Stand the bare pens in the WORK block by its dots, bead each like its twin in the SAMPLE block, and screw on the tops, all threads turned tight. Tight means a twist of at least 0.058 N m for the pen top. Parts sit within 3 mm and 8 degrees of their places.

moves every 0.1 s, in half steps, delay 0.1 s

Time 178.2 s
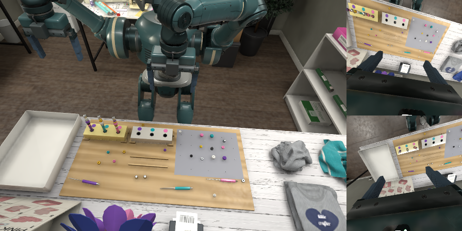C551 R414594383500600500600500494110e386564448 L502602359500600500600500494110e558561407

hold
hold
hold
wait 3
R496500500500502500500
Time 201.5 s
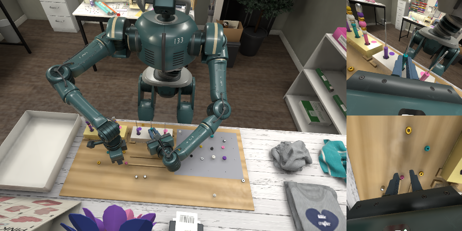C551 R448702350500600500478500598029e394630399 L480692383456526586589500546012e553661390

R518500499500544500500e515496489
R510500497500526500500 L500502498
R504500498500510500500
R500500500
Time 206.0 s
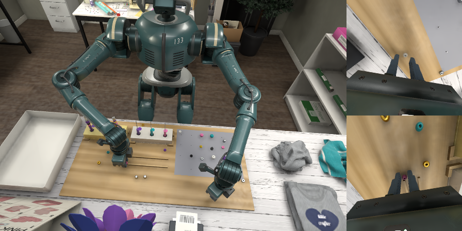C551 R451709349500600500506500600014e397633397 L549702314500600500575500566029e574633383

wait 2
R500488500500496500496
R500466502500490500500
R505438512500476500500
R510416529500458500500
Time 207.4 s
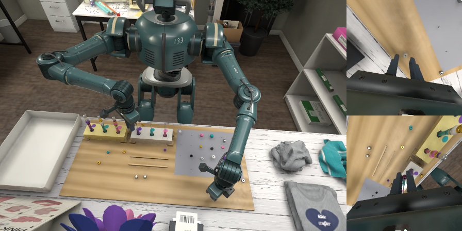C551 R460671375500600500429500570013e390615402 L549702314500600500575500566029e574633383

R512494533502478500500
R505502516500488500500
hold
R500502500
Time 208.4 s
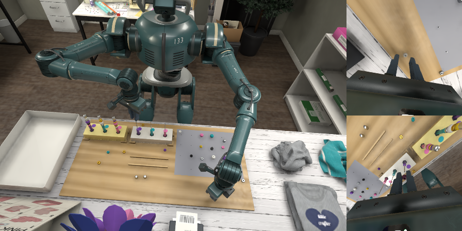C551 R462669383500600500417500555013e390613402 L549702314500600500575500566029e574633383

R498536496 L504540504
R500534498 L500532500
R500542500 L500518500
R502556502
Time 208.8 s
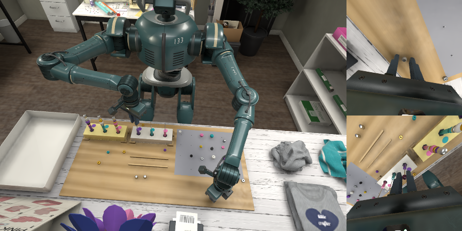C551 R462676382500600500417500555013e390617401 L550709315500600500575499566029e573637384

R502560502
R500556504
R500534502
R500514500
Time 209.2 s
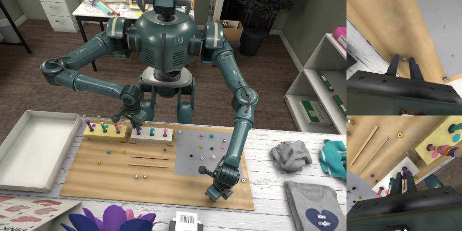C551 R462688383500600500417500555013e390623401 L550710315500600500575500566029e573637384

hold
R500500500
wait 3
R500500500500500500515 L500500500500498500481
hold
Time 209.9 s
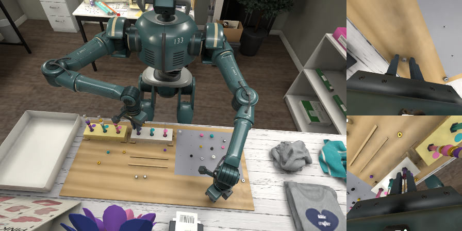C551 R462689383500600500417500555013e390624401 L550709315500600500575500566029e573637384

hold
hold
hold
hold
R500486500 L498488502500498500497
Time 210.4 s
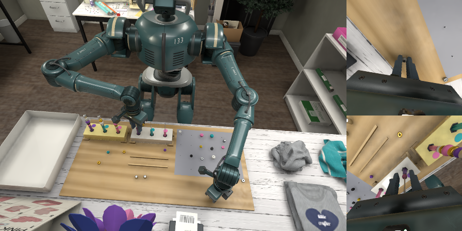C551 R462689383500600500417500555028e390624401 L550709315500600500574500567013e573637384

R500460500 L496466504500492500497
R498430498 L485446519500476500497
R494412496 L469434542500454500505
R483418489e485456513 L452430563500438500500
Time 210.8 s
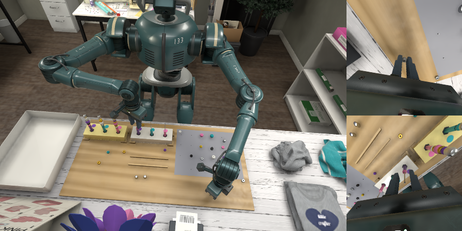C551 R462679382500600500417500555028e390620401 L548702317500600500566500575013e577634384

R467446480e475466522 L441432576500430502500
R444490465 L435442584502428502500
R425530455 L433446586504428502500
R417558449 L429448587502426502500
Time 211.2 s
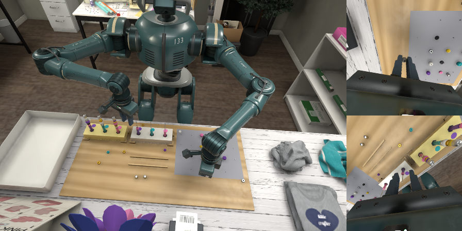C551 R451672376500600500417500555028e383615407 L534687335500600499515501599013e587626388

R419576451 L429452589502426500500
R423590455500500500500 L430456591502426500500e492476495
R429596458 L429458589502428502500
R442592466 L428460591502428502500
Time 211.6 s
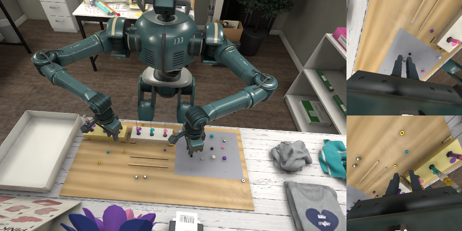C551 R436687367501600501417500555028e378621412 L521678351500600499469501595013e587623388

R458580477 L428462593502428500500
R479554485 L430466591502428500500
R492526495 L428470591502426500500
R500506498 L437482580502434500500
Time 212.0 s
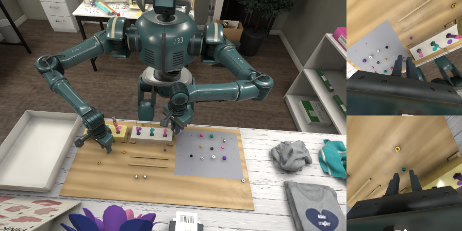C551 R429702362500600501417500555028e377628414 L505670371500600499426500567013e581619385

L452494561502450500500
L470502538502468502500
R500500500 L485504517500484502500
L496504504500494500500
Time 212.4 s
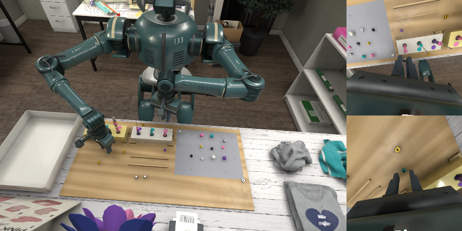C551 R429702362500600500417500555028e377628414 L496669382500600500409500540013e572618381

hold
hold
hold
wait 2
R500516500 L498514498
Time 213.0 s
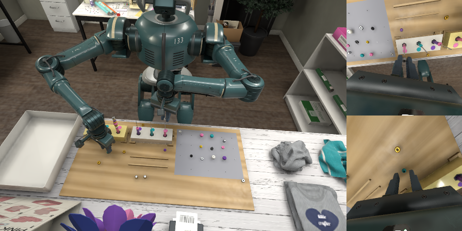C551 R429702362500600500417500555028e377628414 L496669382500600500408500539013e571618381

R502532500500498500500 L498528496
R502538500 L498534496
R500530500 L500532498
R500516500 L500542500
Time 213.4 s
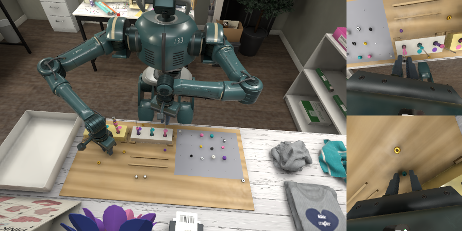C551 R429708362500600500416500555028e378631413 L496675381500600500408500539013e571621381

L500554500
R500500500 L500560500
L500554500
L500534500
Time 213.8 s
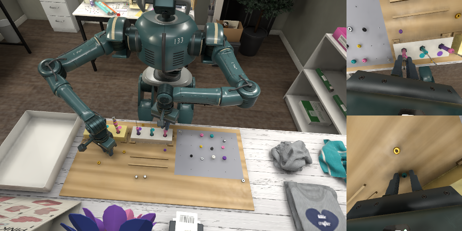C551 R429709362500600500416500555028e378632413 L496687381500600500408500539013e571628381

L500514500
hold
hold
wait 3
R500500500500500500482 L500500498500500500516
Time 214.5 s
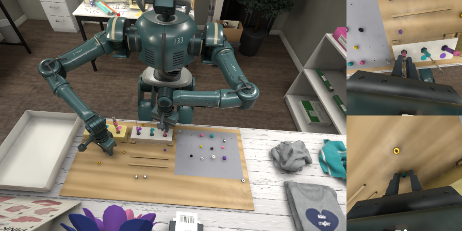C551 R429709362500600500416500555028e378631413 L496689381500600500408500539013e571629382

hold
L500500500
hold
hold
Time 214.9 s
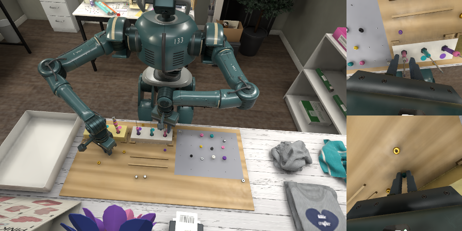C551 R429709362500600500416500555013e378631413 L496689381500600500408500539029e571629382

R500500500500500500496
R502486500 L500486500
R506460502500498500500 L500458500e502472498
R521432509500492500500e498466496 L502426498e504454500
R543412517500488500500 L506398496500498500500
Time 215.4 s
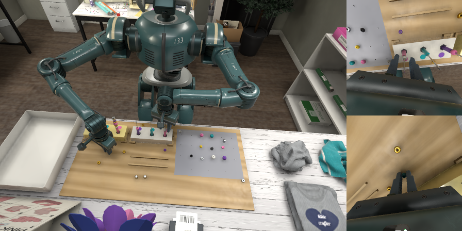C551 R429706363500600500416500554013e378630413 L496685381500600500408500539029e571626381

R564406526500486502500 L517400491
R578408531502484500500 L535422482500498500500
R588414537502482500500 L556462468500498500500
R591420538502482500500 L575500455500496500500
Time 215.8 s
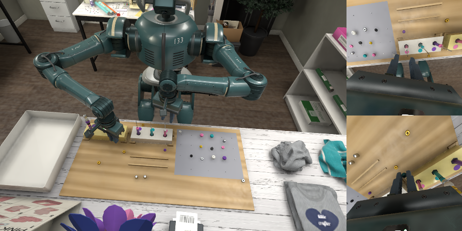C551 R442686368500600500411500545013e380622410 L499666379500600500408500538029e574616382

R597424540500484500500 L589534448
R599432540500484500500e561460454 L593560446500496500500
R599444542502484500500e571462453 L589576448500496500500
R597462540502484500500 L581584453500496500500
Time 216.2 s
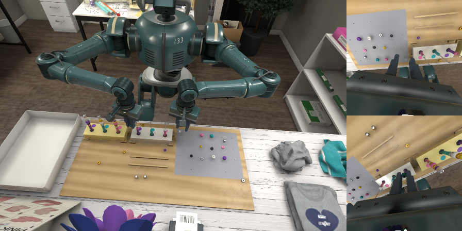C551 R462670376500600500406500534013e391615401 L517671369500600500407500536029e590620389

R580486533500488498500 L577590455500496500500
R553514521500490498500 L571594457500496500500
R527524512 L558590466498496500500
R510518503 L541578475
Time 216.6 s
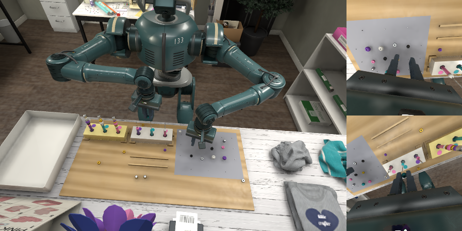C551 R479668383500600500403500524013e405612393 L536693359499600501406499533029e600630397

L525554486500498498500
L510526493
R498500500
hold
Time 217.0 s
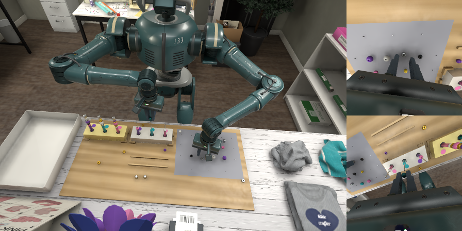C551 R479669383500600500403500524013e405613393 L540702356500600501405500532029e601633398

hold
hold
L500500500
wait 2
R500514498 L502518502
R498530498 L502534502498500502500e500508502
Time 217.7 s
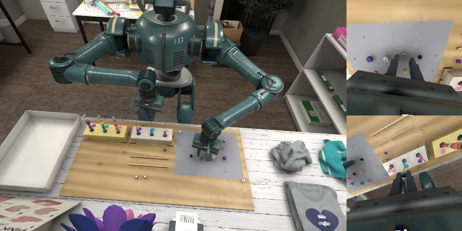C551 R479669383500600500403500524013e405613393 L540702356500600500405500532029e601633398

R498536500 L502540502
R498534500500498500500 L500530498
R500542500 L500518500
R500556500
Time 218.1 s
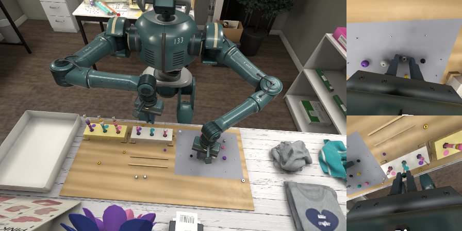C551 R479675383500600500403500523013e405616392 L540709356499600500405500532029e600635398

R500560500
R500554500
R500532500
R500512500
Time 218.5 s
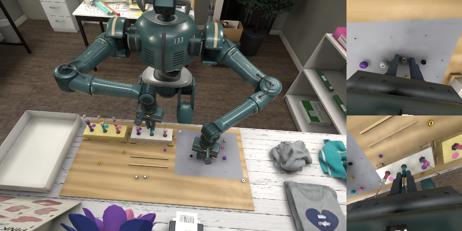C551 R479688383500600501403500523013e405623392 L540710356499600500405500532029e600635398

hold
R500502500
hold
hold
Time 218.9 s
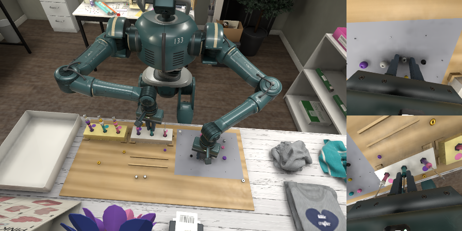C551 R479689383500600500403500523013e405624392 L540710356499600499405500532029e600635398

hold
R500498500500500500519 L500500500500500500482
hold
R500500500
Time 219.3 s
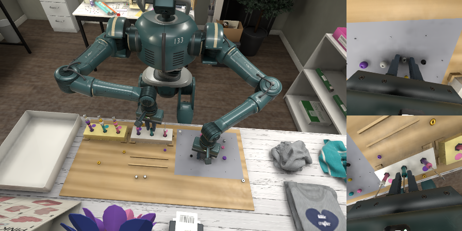C551 R479689383500600500403500523022e405624392 L540710356499600499405500532022e600635398

hold
hold
hold
R500488500 L500500500500500500496
R500466500
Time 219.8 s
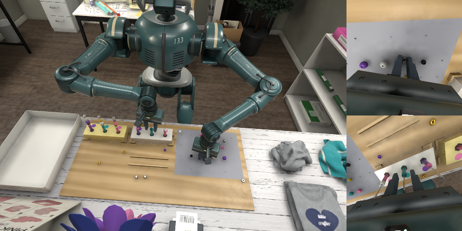C551 R479688383500600501403500523032e405623392 L540710356499600499405500532014e600635398

R500438500 L498488500
R498414498 L494464502500498500500
R486412493e489448509 L481438509
R469430486 L457422519500498500500
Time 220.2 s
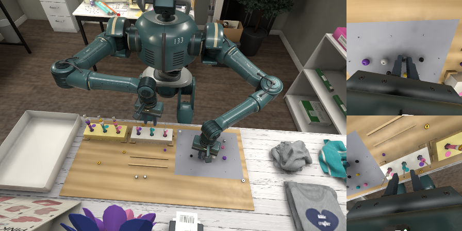C551 R479674383500600500403500523032e405618392 L540705357499600499405500531014e601634398

R446456477 L436416528502496498500
R422482465 L422418533502496498500
R407506458 L414422537
R401526456 L410428540500496500500e439468460
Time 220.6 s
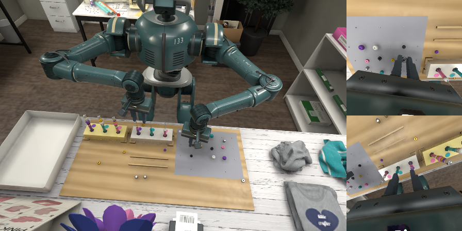C551 R466667377500600500403500523032e396612398 L526687362500600500404500529014e596628393

R403540458 L406434540e433468460
R405546460 L404438540500496500500e423468461
R416546463 L402444542e416472463
R434538470 L401448544502496500500e412470469
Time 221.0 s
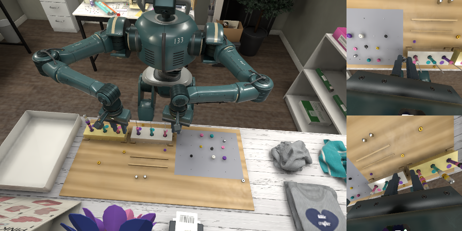C551 R446675368501600501403500523032e383617407 L505673371500600499403500526014e582622385

R459526481 L400458542e408474476
R481512491 L404474542500496500500e409484482
L422492535
R500500500 L445516523500498502500
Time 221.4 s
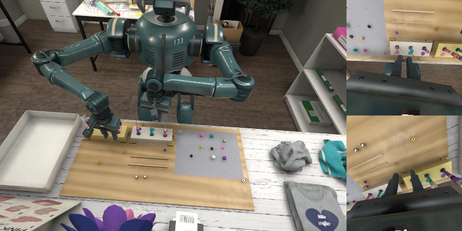C551 R438679365500600500403500523032e379619411 L483666381501600499403501524014e558616379

L473526512
L490516503
L498506500
L500502500
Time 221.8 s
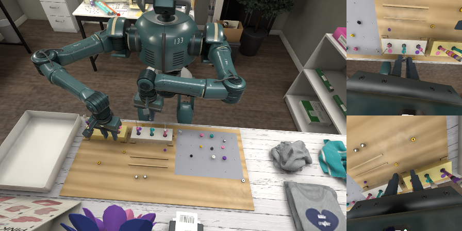C551 R438680365500600500403500523032e379620411 L479669382500600500403500523014e554618379

hold
hold
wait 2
L500514500
L502526500
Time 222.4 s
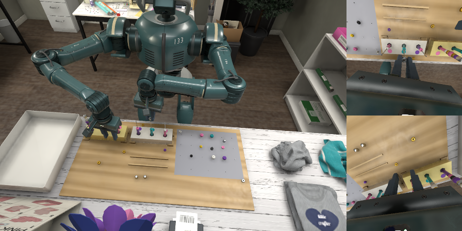C551 R438680365500600500403500523032e379620411 L479670382500600500403500523014e554619379

L502530502
L500528500
L500534500
L500542500
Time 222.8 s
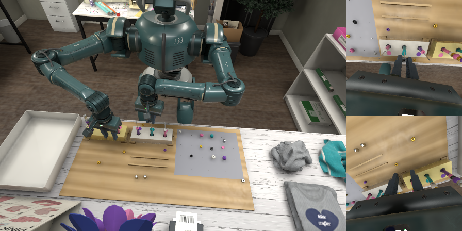C551 R438680365500600500403500523032e379620411 L479677382500600500403500523014e555622379

L502548500
L500546498
L500530498
L500514500
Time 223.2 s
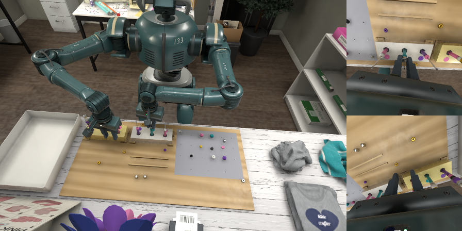C551 R438680365500600500403500523032e379620411 L480686382500600500403500523014e555627379

hold
hold
hold
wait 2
R500500500500500500496 L500500500500498500519
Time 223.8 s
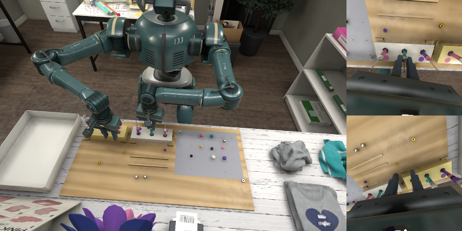C551 R438680365500600500403500523032e379620411 L480686382500600500403500523014e555627379

hold
L500500500500500500500
hold
L500486500
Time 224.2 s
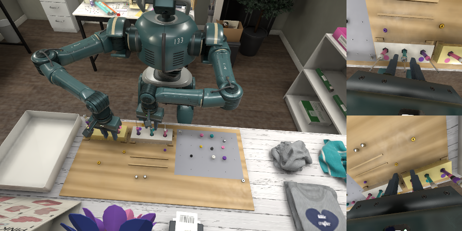C551 R438680365500600500403500523028e379620411 L480686382500600500403500523033e555627379

L500458500
L502426498
L508402498500498500500
R507490510500504500500 L522396493500496500500
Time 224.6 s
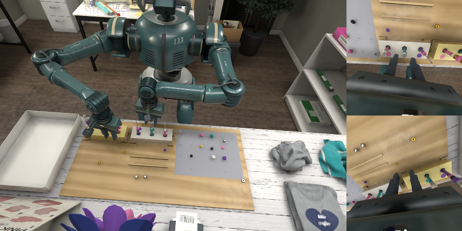C551 R438680365500600500403500523028e379620411 L480672382500600500402500522033e556620379

R518474525500510500500 L539410488500494498500
R533458548500516500500 L561436480
R548446569500522500500 L580466473500496500500
R561446584500526500500 L598494466500494500500
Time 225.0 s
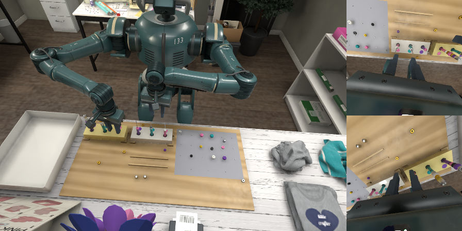C551 R443673372500600500405500531028e379618411 L490658379500600499402500519033e562613380

R568458594500528500500e521470483 L610522463502494500500
R566484594500528500500 L610542463502494500500
R562514590502526500500 L610556463500494500500
R551550575502524500500 L604564465500494498500
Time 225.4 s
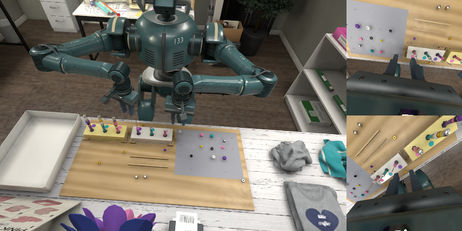C551 R456667391500600499413500550028e382612408 L513664371500600500401500515033e583617386

R540580560502524500500 L600570466500494498500
R531602544502526500500 L596576466500494500500
R520614529500528498500 L594580468500494500500
R511608515500526498500e517558491 L590582468500494500500
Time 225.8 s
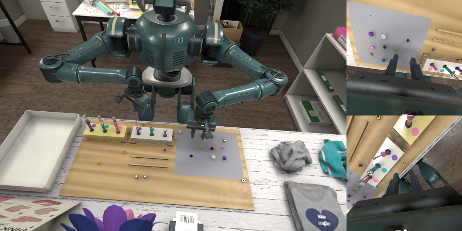C551 R464685403499600500424499565028e389620401 L534679364500600500401500511033e600624396

R504590508500520500500 L586588471498494498500
R502560502500514500500 L573584475498494498500e526520530
R500528502 L553572483500496500500e515514519
R498508500 L531548488500498500500
